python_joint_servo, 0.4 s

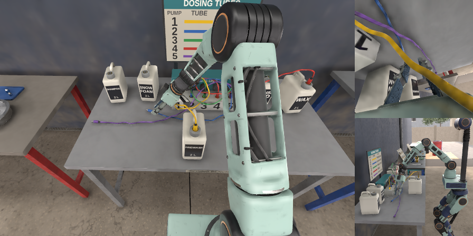R joints -6 43 7 97 51 34 73, 581 259 854, 14 55 -82, -97 24 -1, 30. Torso joints 317. Base. Camera -2 137 1450, 66 2 -75, 3 -100 0
arm.servo_j([-0.104, 0.758, 0.131, 1.697, 0.889, 0.602, 1.272])
arm.gripper.move(0.030)
torso.move(0.317)
base.move(0.000, 0.000, 0.000)

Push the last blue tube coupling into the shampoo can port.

arm.servo_j([-0.178, 0.835, 0.090, 1.581, 0.882, 0.572, 1.389])
